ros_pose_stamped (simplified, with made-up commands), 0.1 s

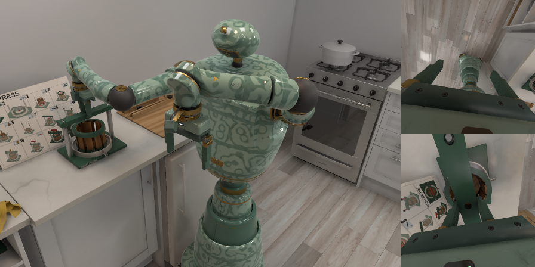R 335 -569 191, 0 0 -100, 9 100 0, 40. L 505 144 379, 0 0 -100, 0 -100 0, 110. Base. Camera 1067 614 894, -68 -52 -52, -61 79 2
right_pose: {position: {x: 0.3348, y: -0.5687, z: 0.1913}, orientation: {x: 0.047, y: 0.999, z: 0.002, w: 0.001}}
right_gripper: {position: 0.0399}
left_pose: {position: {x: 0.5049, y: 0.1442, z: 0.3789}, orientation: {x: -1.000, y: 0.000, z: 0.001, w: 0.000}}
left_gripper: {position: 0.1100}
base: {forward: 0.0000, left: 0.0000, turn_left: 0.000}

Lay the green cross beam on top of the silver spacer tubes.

right_pose: {position: {x: 0.3348, y: -0.5681, z: 0.1918}, orientation: {x: 0.048, y: 0.999, z: 0.001, w: 0.001}}
right_gripper: {position: 0.0003}
left_pose: {position: {x: 0.5044, y: 0.1445, z: 0.3790}, orientation: {x: -1.000, y: 0.000, z: 0.000, w: 0.000}}
